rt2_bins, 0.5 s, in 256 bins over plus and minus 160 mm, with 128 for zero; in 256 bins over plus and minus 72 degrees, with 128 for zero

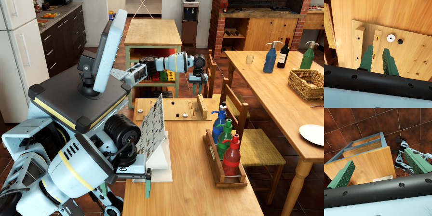R 421 -298 359, 0 -1 -100, -94 -34 0, 110. L 367 701 199, 1 -1 -100, -93 -37 0, 22. Base. Camera 699 -749 941, -31 80 -50, 93 37 2

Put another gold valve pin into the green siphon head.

0 128 128 128 128 128 128 0 97 201 85 128 128 155 203 128 128 128
